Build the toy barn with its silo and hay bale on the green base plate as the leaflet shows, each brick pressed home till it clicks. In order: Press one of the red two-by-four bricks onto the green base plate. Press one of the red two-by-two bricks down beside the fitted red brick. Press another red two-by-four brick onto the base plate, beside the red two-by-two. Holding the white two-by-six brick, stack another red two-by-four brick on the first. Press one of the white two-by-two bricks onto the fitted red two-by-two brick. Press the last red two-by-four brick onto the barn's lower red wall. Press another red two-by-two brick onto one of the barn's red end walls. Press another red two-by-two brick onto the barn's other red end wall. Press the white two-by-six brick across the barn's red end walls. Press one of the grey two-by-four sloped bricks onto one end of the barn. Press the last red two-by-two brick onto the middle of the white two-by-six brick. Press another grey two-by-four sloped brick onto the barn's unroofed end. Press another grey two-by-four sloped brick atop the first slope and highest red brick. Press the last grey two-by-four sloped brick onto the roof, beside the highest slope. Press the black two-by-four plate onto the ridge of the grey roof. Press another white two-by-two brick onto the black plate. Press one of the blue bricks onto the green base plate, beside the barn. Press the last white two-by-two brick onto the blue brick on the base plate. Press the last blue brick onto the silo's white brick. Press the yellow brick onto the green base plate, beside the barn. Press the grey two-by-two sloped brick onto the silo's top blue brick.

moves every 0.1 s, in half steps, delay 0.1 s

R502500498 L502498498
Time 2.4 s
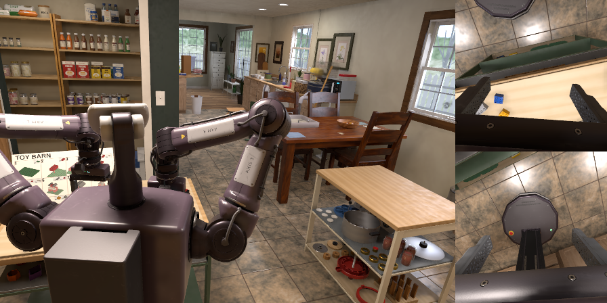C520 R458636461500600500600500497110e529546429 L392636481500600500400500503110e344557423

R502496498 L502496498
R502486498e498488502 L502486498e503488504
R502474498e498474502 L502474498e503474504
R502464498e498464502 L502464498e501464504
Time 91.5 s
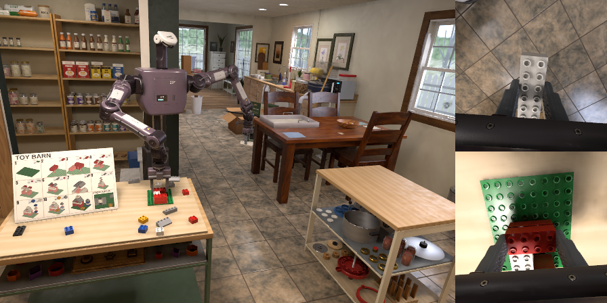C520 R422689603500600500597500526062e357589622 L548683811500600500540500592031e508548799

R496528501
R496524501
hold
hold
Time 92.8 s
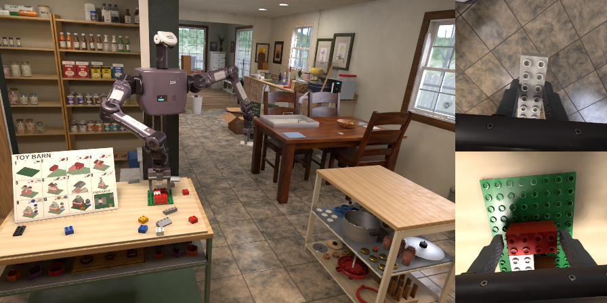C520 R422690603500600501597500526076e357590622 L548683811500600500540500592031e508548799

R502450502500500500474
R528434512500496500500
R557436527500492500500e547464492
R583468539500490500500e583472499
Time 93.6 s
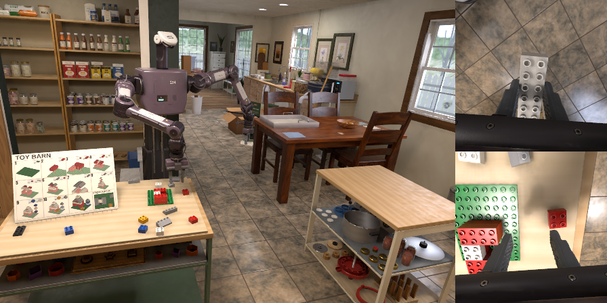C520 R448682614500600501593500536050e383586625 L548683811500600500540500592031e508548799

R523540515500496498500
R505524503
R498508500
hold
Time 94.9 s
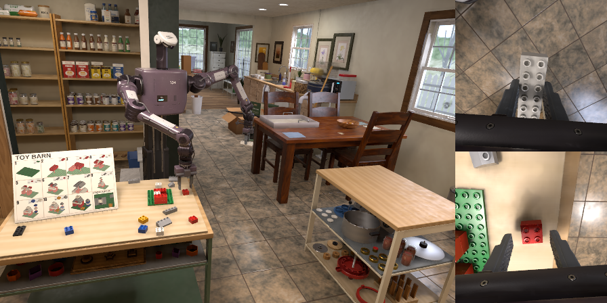C520 R453689617500600501593500538050e387589628 L548683811500600500540500592031e508548799

R498512500
R500526500
R500530502
R498524502498502500460
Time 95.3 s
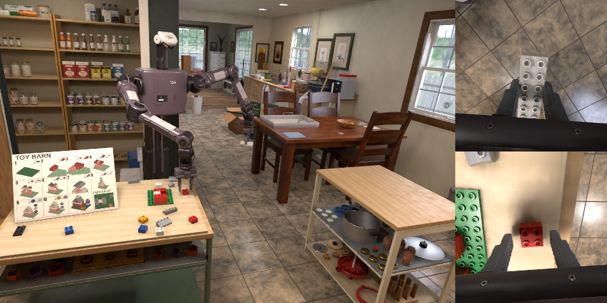C520 R454694617500600501593500538050e389591630 L548683811500600500540500592031e508548799

R496512501498502500460
R496502501500500498460
hold
hold
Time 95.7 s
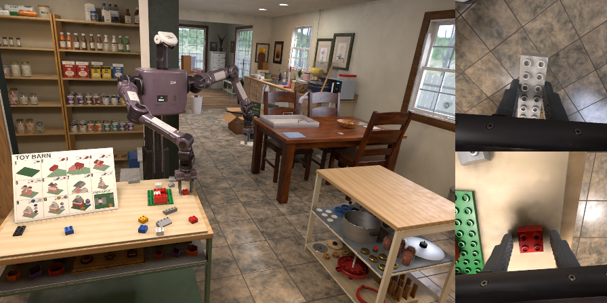C520 R454696617500600500593500537041e389592630 L548683811500600500540500592031e508548799

R496500501500500500460
hold
hold
R496494503
R496472501
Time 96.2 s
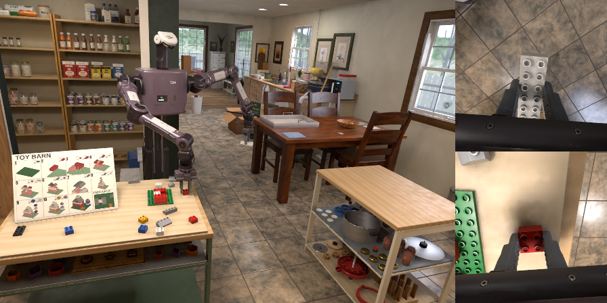C520 R454696617500600500593500537030e389592630 L548683811500600500540500592031e508548799

R491446493
R465432471500504500500
R436434446500506500500
R417452425502508500500
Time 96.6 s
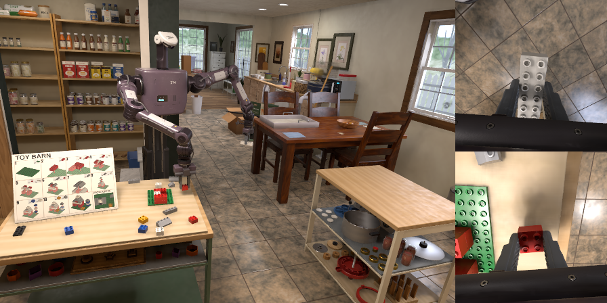C520 R449684612500600499593500536030e379585624 L548683811500600500540500592031e508548799

R407474418502510500500
R407490418500510500500
R414494421500510500500
R436504442500508502500
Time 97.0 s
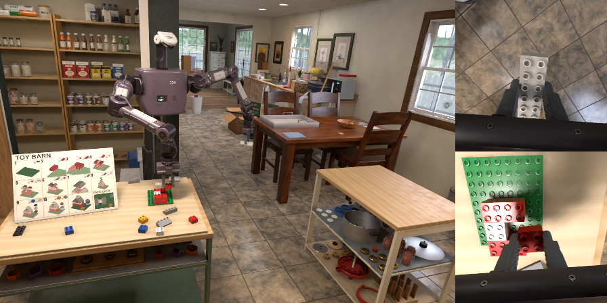C520 R429679594501600500596499529030e364582620 L548683810500600500540500592031e508548799

R460514464
R479512485498502500500
hold
hold
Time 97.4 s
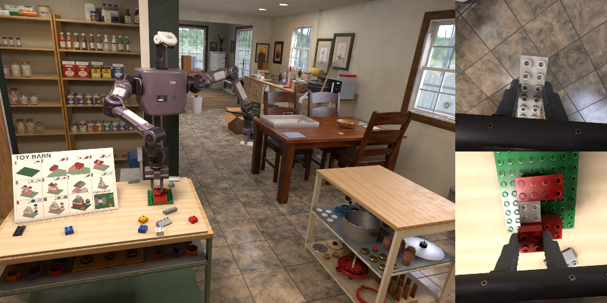C520 R422681587500600500597500525030e362583620 L548683811500600500540500592031e508548799

hold
R498504498
R500508498
R500508500
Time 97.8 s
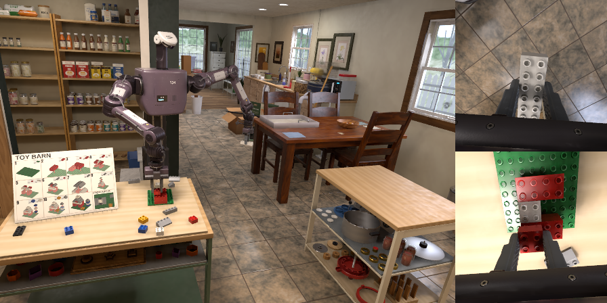C520 R422682587500600500597500525030e363583620 L548683811500600500540500592031e508548799

R498506502
R496504503
R496504503
R496504501
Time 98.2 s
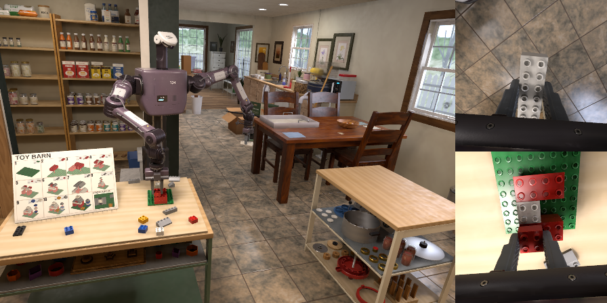C520 R422683587500600500597500525030e363584620 L548683811500600500540500592031e508548799

R498506500
R498510500
R498514500
R498518500
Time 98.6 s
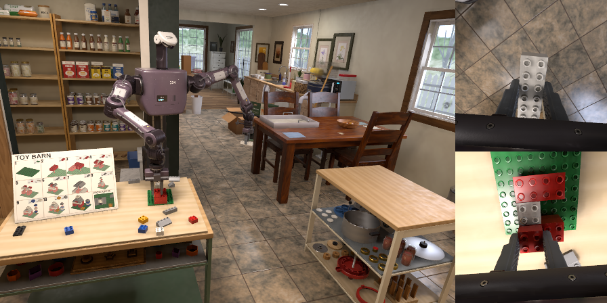C520 R422684587500600500597500525030e364584620 L548683811500600500540500592031e508548799

R498516500
hold
hold
R498510500
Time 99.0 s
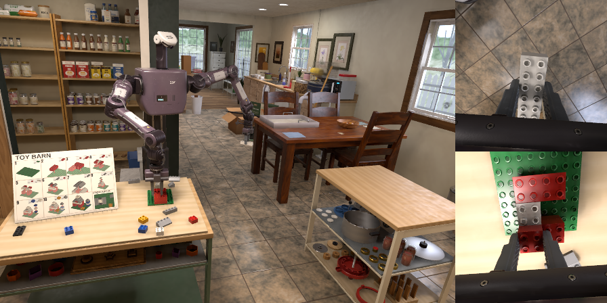C520 R422684587500600500597500525030e365585621 L548683811500600500540500592031e508548799

R498502500500500500514
hold
hold
R496502503
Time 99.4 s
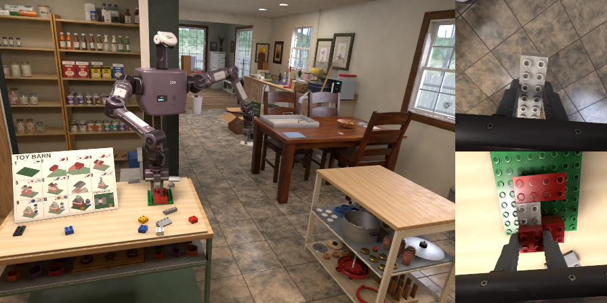C520 R422684586500600500597500525037e364585620 L548683810500600500540500592031e508548799

hold
hold
R498492500
R498470502500502500500
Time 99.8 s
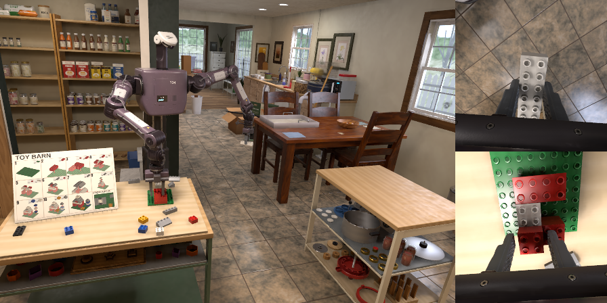C520 R422685587500600500597500525044e364584620 L548683811500600500540500592031e508548799

R496450515500508500500
R493450558500530500500e463480494
R490462601502556500506e451494498
R485478620500568500500e455496499
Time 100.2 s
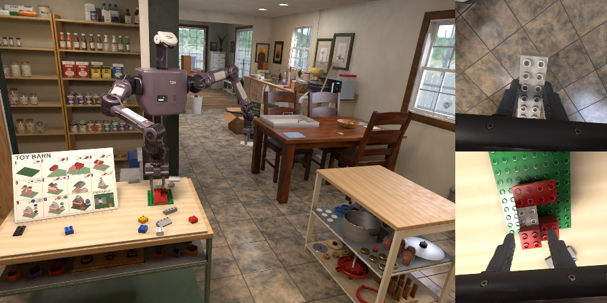C520 R422675595500600500600500509044e355581619 L548683810500600500540500592031e508548799

R478490623500574500500e464492500
R456494617502578500500e456484501
R430496603502580500500e440482506
R402496579502576500500e415490516
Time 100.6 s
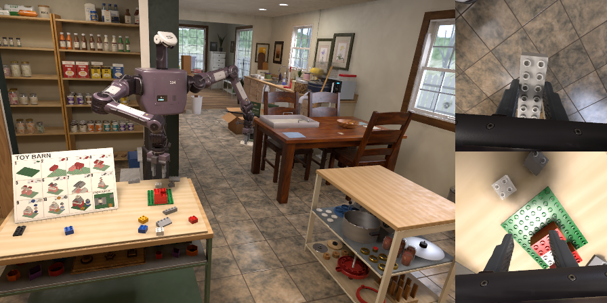C520 R415673621500600500588499453050e343578620 L548683811500600500540500592031e508548799

R383494556502570502500e395494527
R375492539502562502500e385490541
R373492527502556500500e382484558
R371494515502546500500e381478574
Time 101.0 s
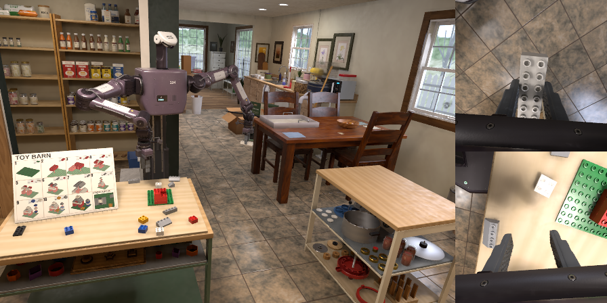C520 R389671633500600500553500415050e317575630 L548683811500600500540500592031e508548799

R373492503500536500500
R374492488500524502500
R374494476500512502500
R377494466500506500500
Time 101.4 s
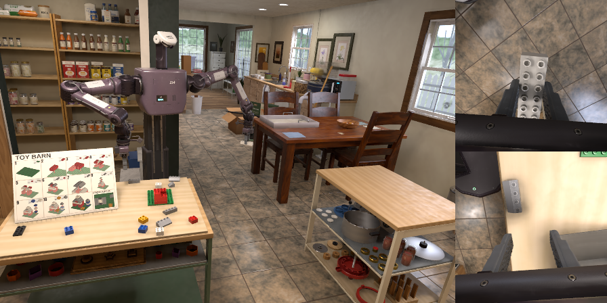C520 R361669632500600500531500405050e295568650 L548683811500600500540500592031e508548799

R376494462
R376494460
R378496459e476484561
R380508461e485490543
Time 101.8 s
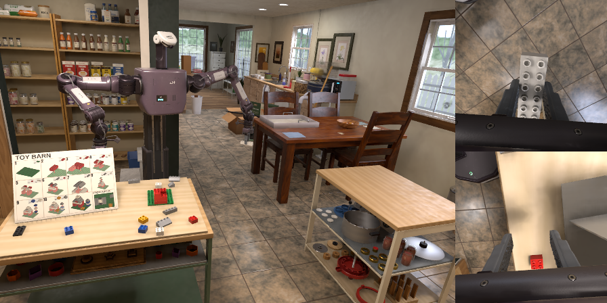C520 R334668623500600500530500404050e286562668 L548683811500600500540500592031e508548799

R387528464e493494521
R412562472500500500500
R440588481
R470582491
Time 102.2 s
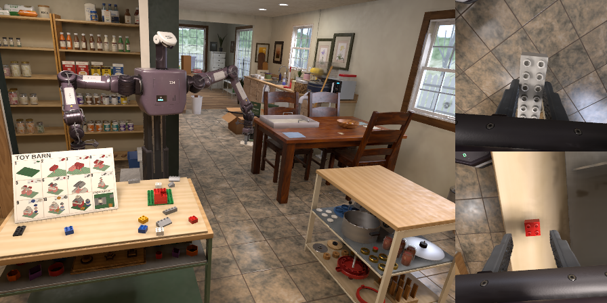C520 R312678616501600501530500404050e287563666 L548683811500600500540500592031e508548799

R491562497
R500532502
hold
hold
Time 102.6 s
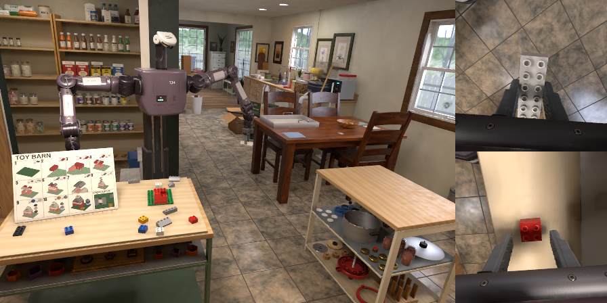C520 R310689615500600501530500404050e289565661 L548683810500600500540500592031e508548799

hold
hold
hold
R500502498
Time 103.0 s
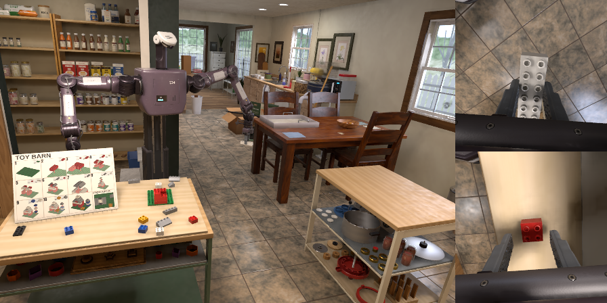C520 R310689615500600500530500404050e288565661 L548683811500600500540500592031e508548799

hold
R500500502
hold
hold
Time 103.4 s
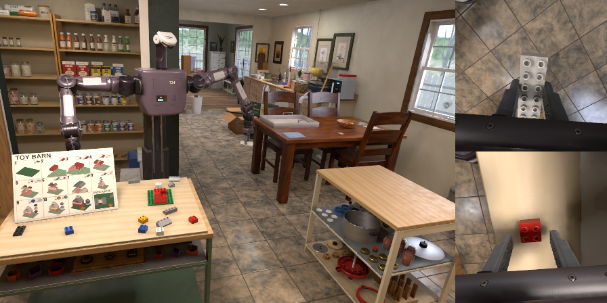C520 R310689615500600500530500404050e289565661 L548683811500600500540500592031e508548799

hold
R498516502
R500530502
R500530500
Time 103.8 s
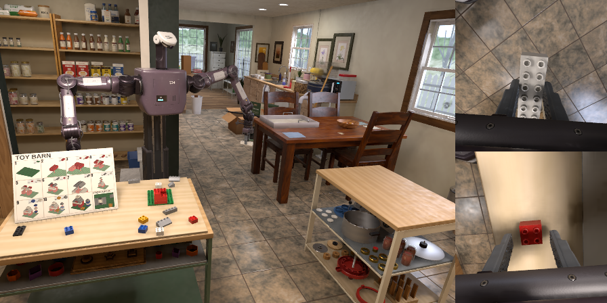C520 R311693615500600500530500405050e290566658 L548683811500600500540500592031e508548799

R498524500500500500460
R498512502500500500460
R498502502500500500460
hold
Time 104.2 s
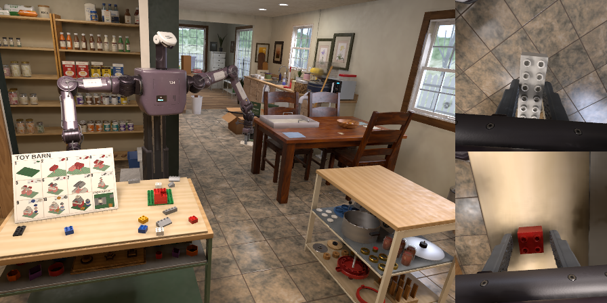C520 R311696615500600501530501405050e291567656 L548683810500600500540500592031e508548799

hold
R498500500498500500460
R498500500500500500469
R498500500500500500500
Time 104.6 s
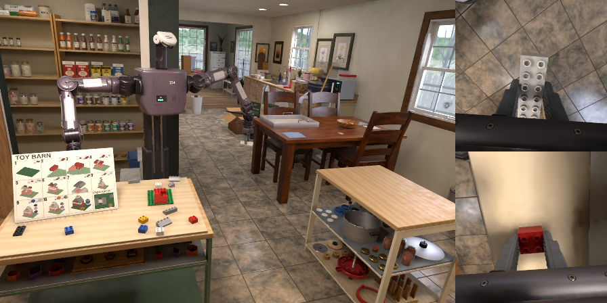C520 R310696615500600500530500404030e291567656 L548683811500600500540500592031e508548799

R500496500
R500472502
R505450507
R536452535500502500500
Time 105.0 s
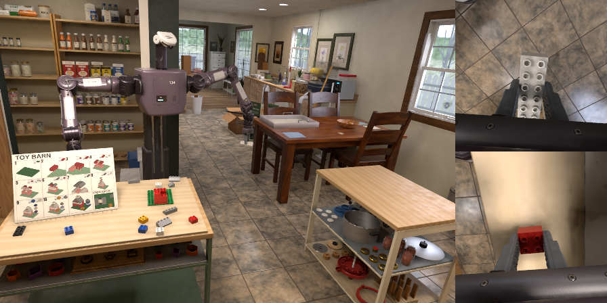C520 R311690615500600500530500405030e289565660 L548683810500600500540500592031e508548799

R571464559500504500500
R597476557e495502507
R611484545502502500500e509516478
R619488533e521522454
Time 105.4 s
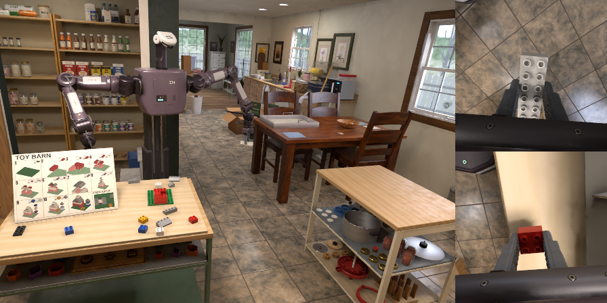C520 R331684627500600500527500404030e288565661 L548683811500600500540500592031e508548799

R620490529
R620488529
R618486529
R618486527
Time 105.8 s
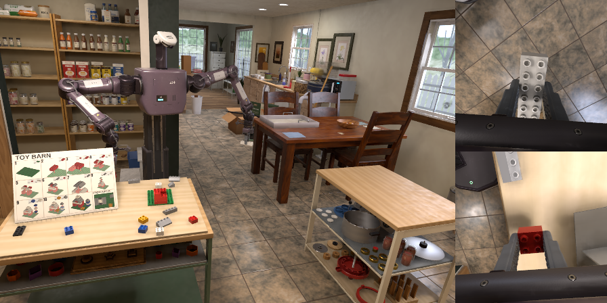C520 R359681633500600500527500404030e298571646 L548683810500600500540500592031e508548799

R620486525500502498500
R620486513
R619488495
R612492465e612514439
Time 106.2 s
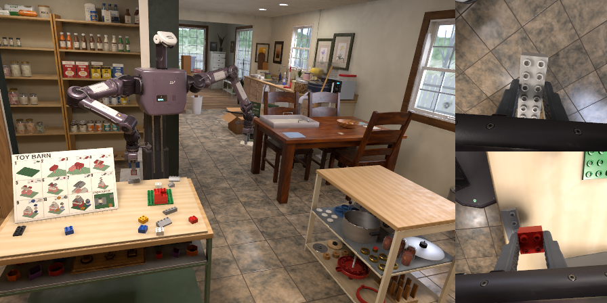C520 R386678635500600500527500404030e319578629 L548683811500600500540500592031e508548799

R601494439500502500500
R588496417
R576498406
R567500402
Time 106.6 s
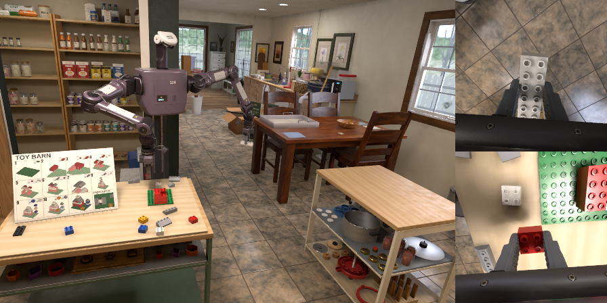C520 R407678618500600501526501403030e339579621 L548683811500600500540500592031e508548799

R562504407
R547512431e564504494
R528518459e548504496
R509512482
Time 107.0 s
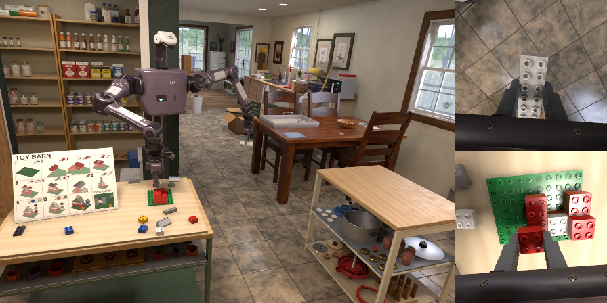C520 R418681603500600501526501403030e353580619 L548683811500600500540500592031e508548799

hold
hold
R496500501500502500500
hold
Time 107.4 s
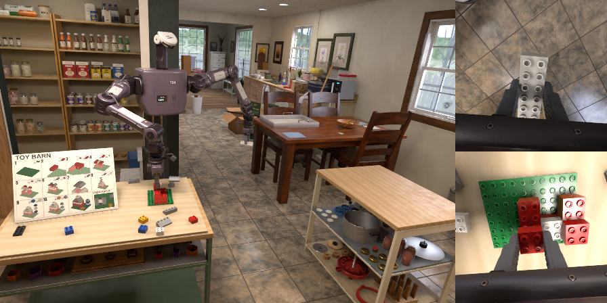C520 R418681602500600500525500403030e354580619 L548683811500600500540500592031e508548799

hold
hold
hold
R494498503
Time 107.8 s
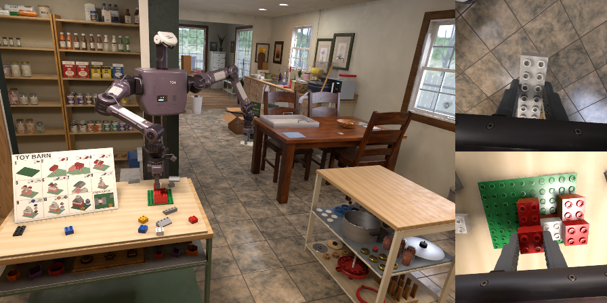C520 R419681602500600500525500403030e354580619 L548683811500600500540500592031e508548799

R492498503
hold
hold
hold
R498504500
